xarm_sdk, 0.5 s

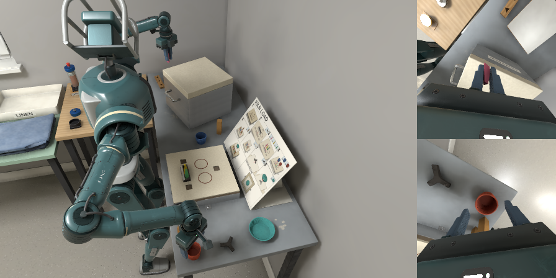R 225 -484 75, 1 0 -100, -76 -66 -1, 78. L 269 496 290, 1 1 -100, 82 57 1, 14. Base. Camera 176 -957 1038, 16 71 -69, 98 -21 0
right.set_servo_cartesian([225.0, -484.2, 75.2, -179.6, -0.5, -49.1])
right.set_gripper_position(605)
left.set_servo_cartesian([269.0, 496.4, 289.6, 179.4, -0.4, 124.6])
left.set_gripper_position(107)
base.move(0.0, 0.0, 0.0)

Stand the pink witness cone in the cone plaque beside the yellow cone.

right.set_servo_cartesian([225.0, -484.1, 75.0, -179.6, -0.5, -49.1])
left.set_servo_cartesian([292.7, 371.0, 298.0, 179.8, -0.1, 108.5])
left.set_gripper_position(69)
base.move(0.0, 0.1, 0.0)
